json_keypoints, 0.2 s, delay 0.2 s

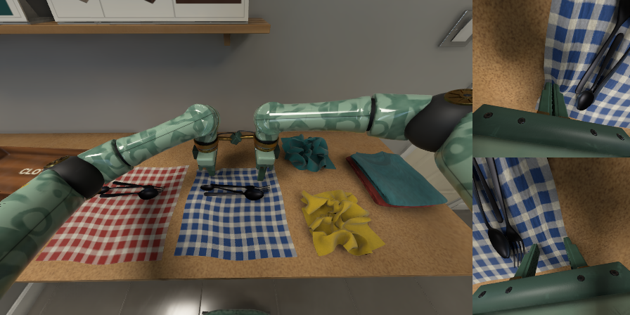R 542 -81 839, -1 2 -100, 100 -2 -1, 46. L 545 86 833, 0 0 -100, -100 1 0, 2. Base. Head 0 46. Camera 195 0 1264, 70 0 -72, 0 -100 0
{"right": {"points": [542.5, -83.3, 959.4, 508.5, -80.8, 839.6, 574.9, -81.8, 839.2]}, "left": {"points": [544.7, 85.2, 953.3, 534.3, 85.8, 833.2, 555.9, 85.6, 833.3]}, "base": [0.0, 0.0, 0.000], "head": [0.001, 0.799]}

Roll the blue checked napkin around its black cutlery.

{"right": {"points": [542.7, -83.4, 951.0, 508.8, -80.9, 831.2, 575.3, -82.0, 830.8]}, "left": {"points": [544.6, 85.4, 950.6, 533.0, 86.2, 830.6, 555.8, 85.9, 830.6]}}
